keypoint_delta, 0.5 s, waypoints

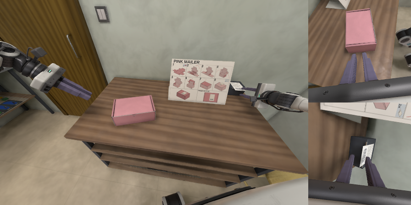R 592 412 545, 12 47 87, 7 -88 47, 32. L -318 309 382, 62 77 15, 23 0 -97, 17. Base. Head -14 43. Camera 1167, 0 68 73, 100 0 0

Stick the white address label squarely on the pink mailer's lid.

R504505534500496503500504498 L500500500 B500500500 E501500
